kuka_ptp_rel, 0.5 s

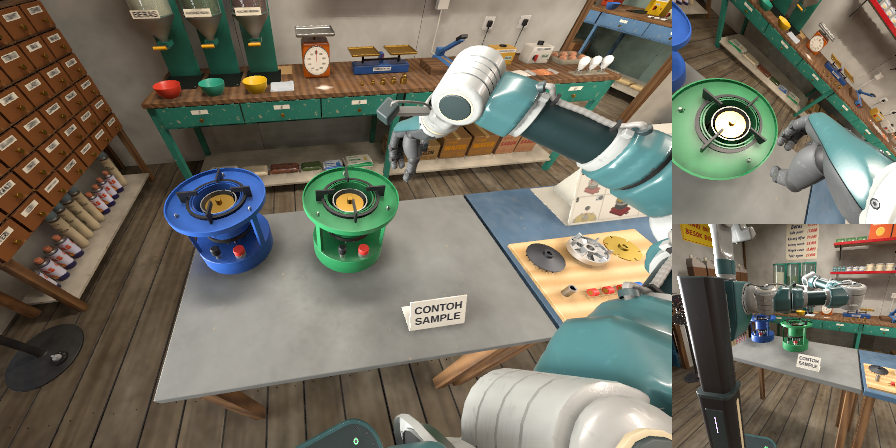R joints 109 82 -93 118 73 -78 46, 487 -344 313, -3 -2 -100, 98 -18 -3, 32, tips 15 23 124, 24 70 125, 6 70 126, -10 40 66, -21 39 59. Torso joints 742. Base. Head -23 48. Camera 125 -36 642, 62 -26 -74, -39 -92 0

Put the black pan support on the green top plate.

PTP_REL {A1 0.28, A2 6.09, A3 1.72, A4 3.43, A5 1.11, A6 0.86, A7 -2.20}
GRIP(32.1)
